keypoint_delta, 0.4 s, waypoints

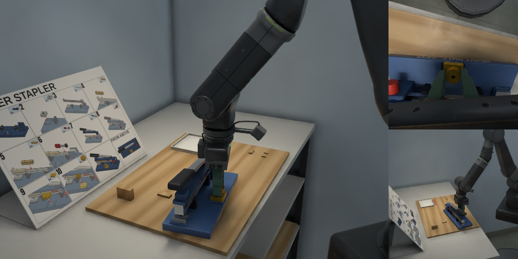R 49 449 752, 0 100 0, -16 0 -99, 25. Base. Camera 1349, -1 38 93, 100 1 0

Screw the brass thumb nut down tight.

R501501500502499515497499485 B500500500
